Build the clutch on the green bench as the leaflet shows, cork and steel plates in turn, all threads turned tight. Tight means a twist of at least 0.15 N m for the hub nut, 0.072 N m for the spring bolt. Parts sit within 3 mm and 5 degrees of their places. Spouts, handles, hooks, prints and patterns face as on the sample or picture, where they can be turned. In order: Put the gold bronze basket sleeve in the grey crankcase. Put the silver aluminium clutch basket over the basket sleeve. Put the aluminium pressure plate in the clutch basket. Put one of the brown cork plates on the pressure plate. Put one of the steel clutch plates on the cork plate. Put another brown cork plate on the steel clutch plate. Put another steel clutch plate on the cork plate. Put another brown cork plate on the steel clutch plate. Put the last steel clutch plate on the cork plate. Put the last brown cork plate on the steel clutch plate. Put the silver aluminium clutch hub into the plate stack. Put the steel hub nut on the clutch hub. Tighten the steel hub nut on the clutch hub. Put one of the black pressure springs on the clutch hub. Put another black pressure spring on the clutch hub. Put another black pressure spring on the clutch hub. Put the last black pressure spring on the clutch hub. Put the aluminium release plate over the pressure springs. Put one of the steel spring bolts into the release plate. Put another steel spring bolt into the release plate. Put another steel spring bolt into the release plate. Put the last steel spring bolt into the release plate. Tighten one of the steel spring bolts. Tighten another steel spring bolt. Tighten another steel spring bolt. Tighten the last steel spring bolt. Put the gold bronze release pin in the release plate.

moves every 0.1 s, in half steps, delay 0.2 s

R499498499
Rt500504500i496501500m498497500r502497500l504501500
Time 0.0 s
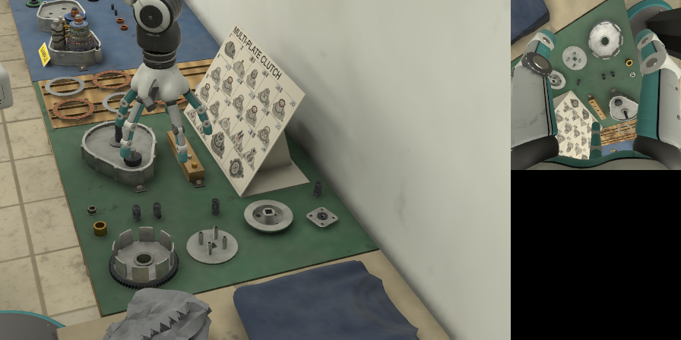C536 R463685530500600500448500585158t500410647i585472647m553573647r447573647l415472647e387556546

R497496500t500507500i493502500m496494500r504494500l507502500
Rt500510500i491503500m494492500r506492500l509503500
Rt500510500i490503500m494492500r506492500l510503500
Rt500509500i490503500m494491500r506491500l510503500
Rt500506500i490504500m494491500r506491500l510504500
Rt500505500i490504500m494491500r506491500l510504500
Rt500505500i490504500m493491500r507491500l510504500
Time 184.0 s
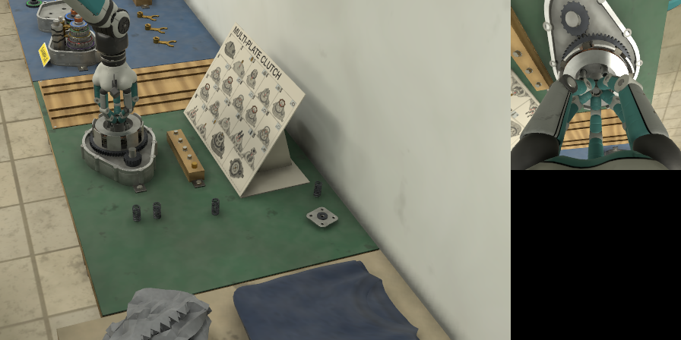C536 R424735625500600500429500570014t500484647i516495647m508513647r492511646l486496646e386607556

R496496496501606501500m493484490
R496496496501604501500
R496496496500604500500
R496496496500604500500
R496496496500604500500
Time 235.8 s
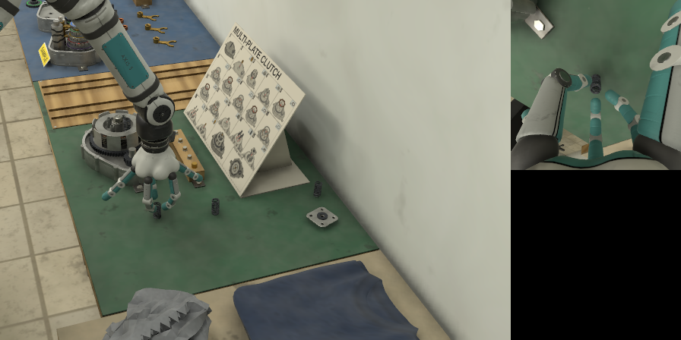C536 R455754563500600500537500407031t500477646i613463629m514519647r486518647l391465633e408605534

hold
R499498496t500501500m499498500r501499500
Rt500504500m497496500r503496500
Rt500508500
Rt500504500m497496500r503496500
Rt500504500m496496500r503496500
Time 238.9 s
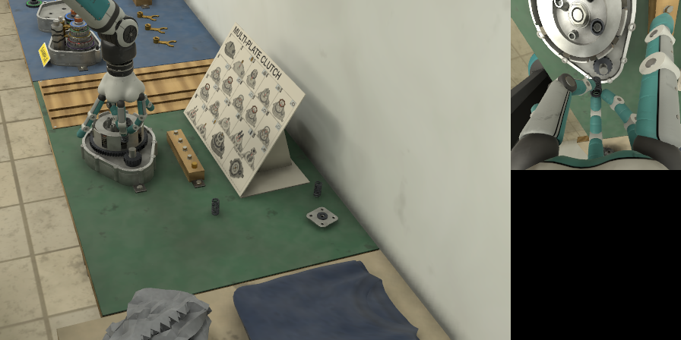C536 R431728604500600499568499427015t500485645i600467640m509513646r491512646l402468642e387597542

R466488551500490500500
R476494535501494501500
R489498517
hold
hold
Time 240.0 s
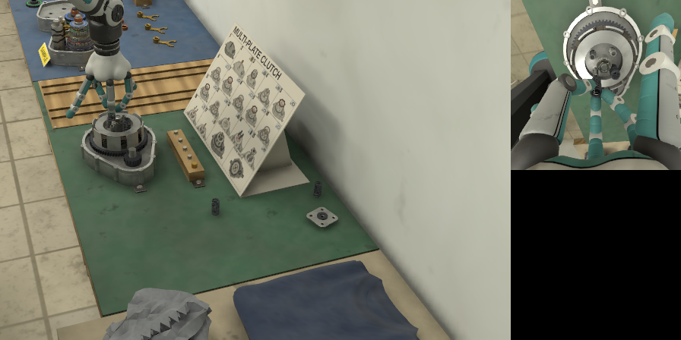C536 R422726619500600500575500434015t500485645i600467640m509513646r491512646l402468642e383599549

R499528499
R499532496
R499528496
R500520497
hold
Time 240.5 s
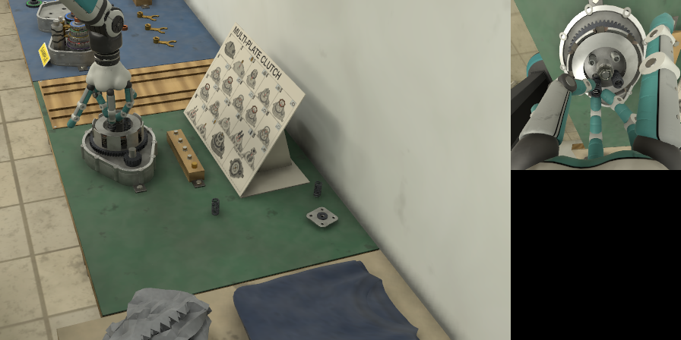C536 R421733619500600500576500435015t500485645i600467640m509513646r491512646l402468642e384602552

hold
hold
R497498497t500504499m498498499r502498499l499500499
Rt500501500m500499500r500499500l499500500
Rt500499500m500501500r500501500
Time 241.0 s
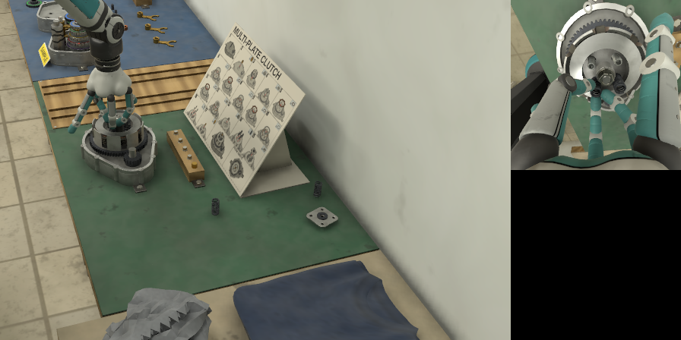C536 R422736619500600500576500435015t500485645i600467640m509513646r491512646l402468642e385604553

R500498497m500501499r499501499
Rt500499499m501501499r499501499
Rt500499500i501500499r499501500
Rt500499500m501501500
hold
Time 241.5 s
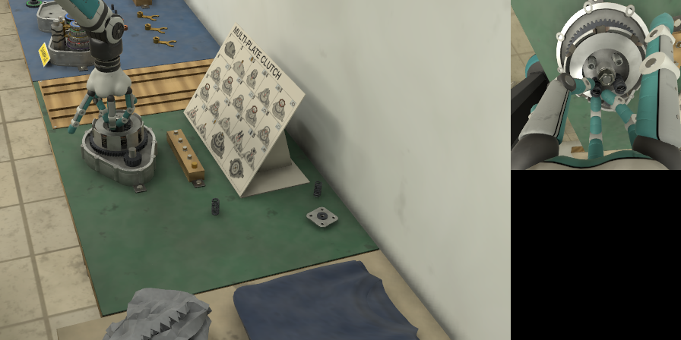C536 R421736619500600500576500435018t500483646i600467640m510514646r490514646l402469641e385604553

Rt500499500i505498496r499501500l494498495
Rt500498500i511497492l490496492
Rt500498501i510497492m501501501l490496492
Ri508498494r499501501l491497492
Ri509497492l494498495
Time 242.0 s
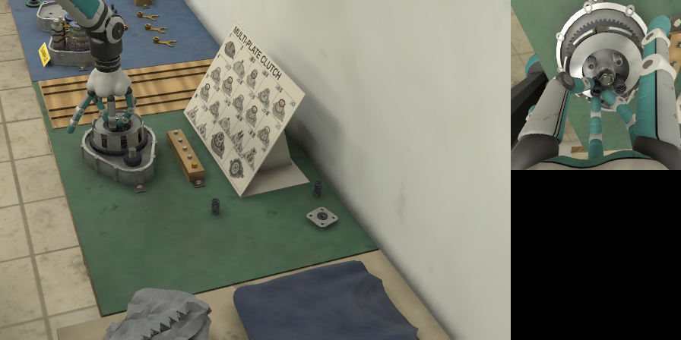C536 R422736619500600500576500435021t500482646i600467640m511515646r489515646l398467638e385604553

R499490499l495499496
R500478497
R511472489l499500499
R530478473i503499497
R550486459i503499497
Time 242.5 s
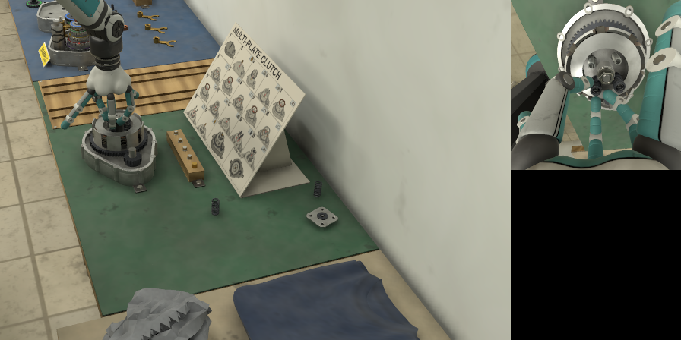C536 R422734619500600500576500435023t500480647i610464632m511516647r488516647l387464629e384603553

R565494446500498500500l498499498
R574500438
R578506434500498500500
R578510434499496499500l499500499
R578512434
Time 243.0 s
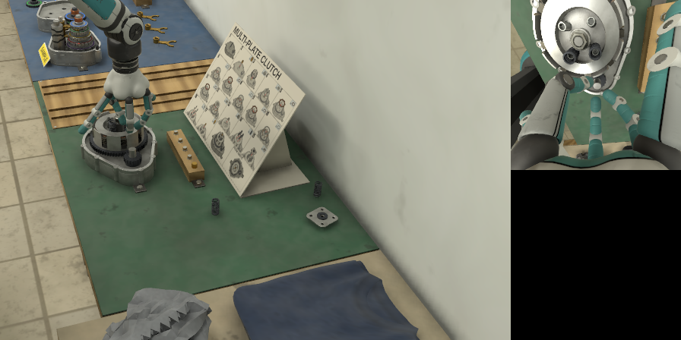C536 R436731608500600500576500435023t500480647i611464631m511516647r488516647l388464630e390601547

R578514434
R578514434501498499500l499499499
R578516434501496499500l498499498
R578518436
R579522441l499500499
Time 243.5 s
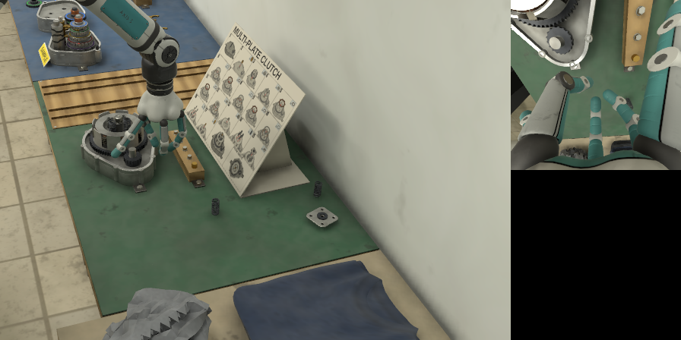C536 R457735591500600500578500437023t500480647i611464631m511516647r488516647l389464631e401603541

R579526443
R576528446
R571526452
R557522460
R541514470
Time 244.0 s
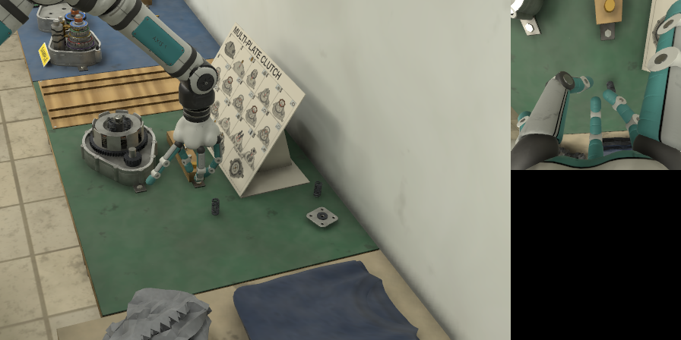C536 R479742576500600500579500438023t500480647i611464631m511516647r488516647l387464629e413611536

R525508480
hold
hold
hold
hold
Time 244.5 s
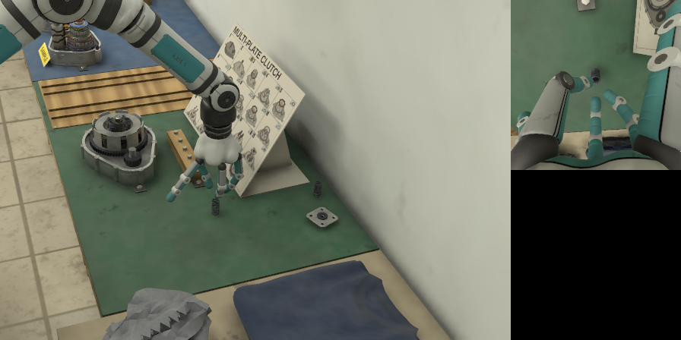C536 R489746569500600500579500438023t500480647i611464631m511516647r488516647l387464629e420617533

R499512499t500497500m502503500r499502500
R499526499499500501500r498503500
R499534499t500497500
R499532499
R499524499
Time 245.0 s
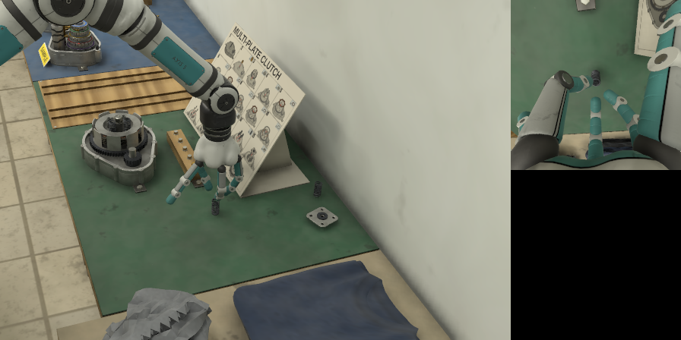C536 R489748569500600500579500438026t500479647i611464631m512517647r488517647l387464629e421619534

R499516499
R500506497
hold
hold
hold
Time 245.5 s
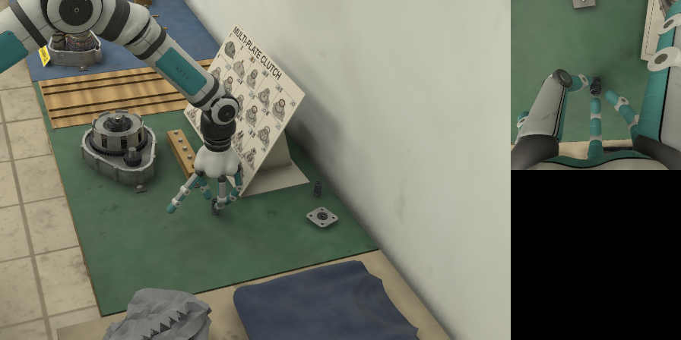C536 R489755570500600499579500438030t500477647i611464631m513519647r486519647l387464629e423622535

Rt500504500m498497500r503497500
Rt500505500m497496500r503495500
Rt500506500m497496500r504495500
Rt500506500m497495500r504495500
Rt500505500m497495500r503496500
Rt500503499i501500499m498498499r502497499l501500500
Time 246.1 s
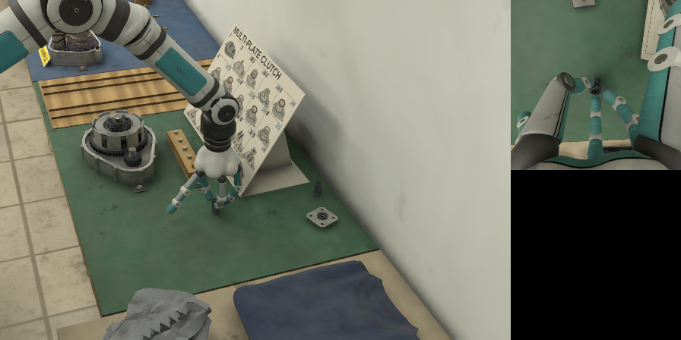C536 R489755570500600499579500438020t500482647i611464631m511515647r489515647l387464629e423622535

Rt500505496i499500500m497496497r503495496l503501503
Rt500507495i496501504m497496496r504494495l506502505
Rt500505497i494502505m498497498r503495497l506502505
Ri495502504l506502505
Ri495502504l506502505
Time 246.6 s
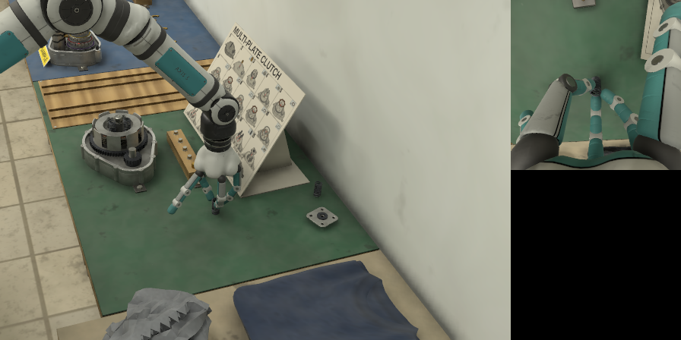C536 R489755570500600499579500438015t500485646i608465634m509512646r491513646l391465632e423622535

Ri495502504l506502504
Rt500505497i495501503l506502504
R499492499i497501502l506502504
R496480499l507502504
R489468503501498499500i497501502l507502504
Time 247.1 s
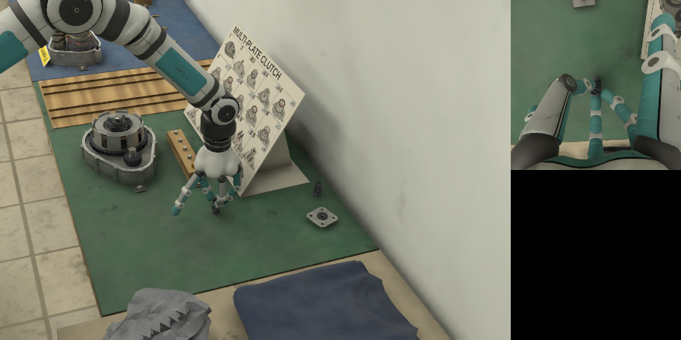C536 R489755570500600499579500438015t500485646i600468640m509513646r491513647l400468639e423622535

R479462510501496499500
R463456520500494500500t500505498l504501502
R450444530499490501500
R439434538500486500500
R432430540500484500500
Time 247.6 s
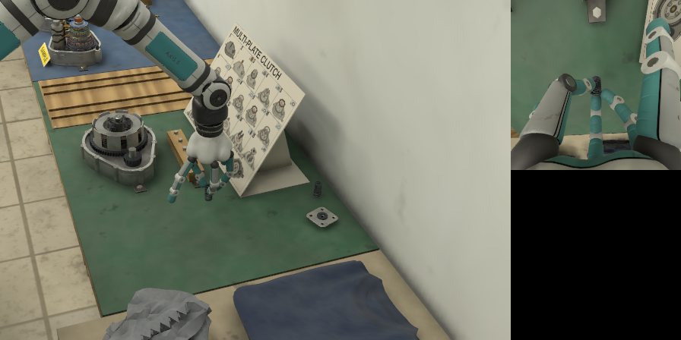C536 R484747572500600500580500440015t500485646i597469642m509513646r491513647l407470643e418616535

R429432545500482500500
R431436552501480501500t500506497m497497498r503494497l501501501
R433446564500480503500t500507496m497496497r503493496l502501501
R433456572499478501500m496496497r504492495
R435462579500478500500t500506497i499500500m497497498r503494496
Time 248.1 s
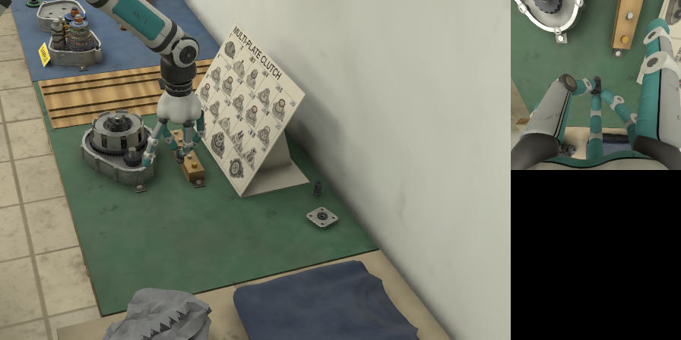C536 R465728586501600500589499455015t500485646i596469642m509513646r491513647l409470644e403603536

R436466581501480501500t500505498m498498499r503495497
R438468579501480501500i499500500
R435470579500480500500i498501501l499500500
R433480581500480500500i497501501
R432498579501480501500
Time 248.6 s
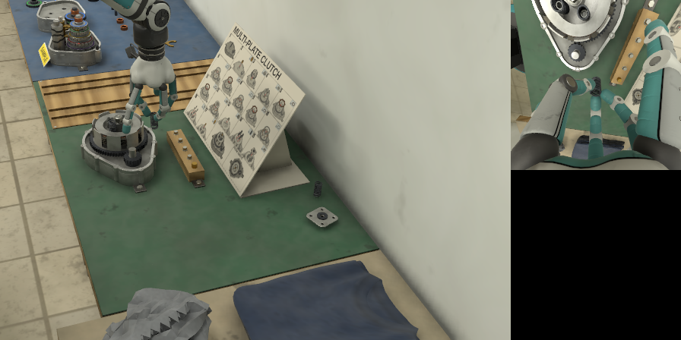C536 R448719608501600499596499473015t500485646i595469642m509513646r491513646l411471645e393600543

R433514572501482501500t500506497i497501501
R441526562501486501500
R449530548500490500500i498501501l501500500
R462524535500494500500
R476514521503496500500
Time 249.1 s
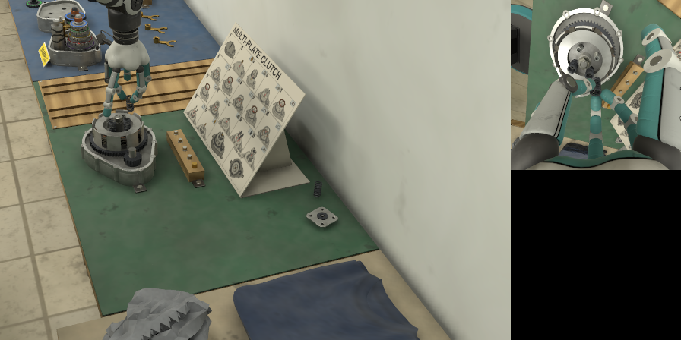C536 R431722627500600499599500489015t500485646i591470644m509513646r491513646l409471645e387604552

hold
R497500497
hold
hold
R499504499
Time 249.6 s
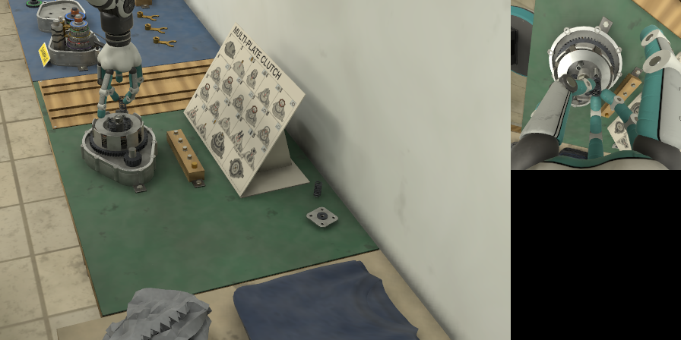C536 R426725631500600500600500492015t500485646i590471644m509513646r491513646l410471645e386606556

R497512500
R497516500
R499520499
R499528496
R499532496
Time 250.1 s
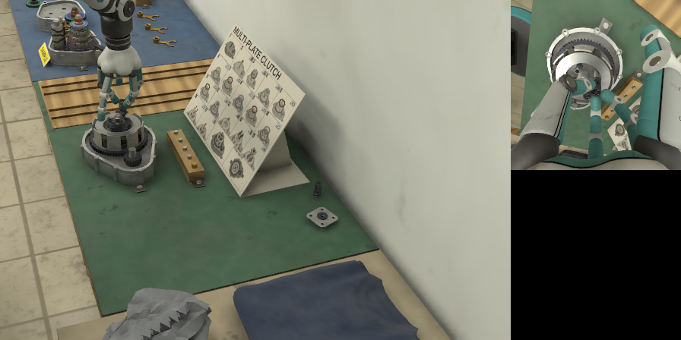C536 R426728632500600500600500491015t500485646i590471644m509513646r491513646l410471645e386607557

R500526497
R500518497
R499508499
hold
hold
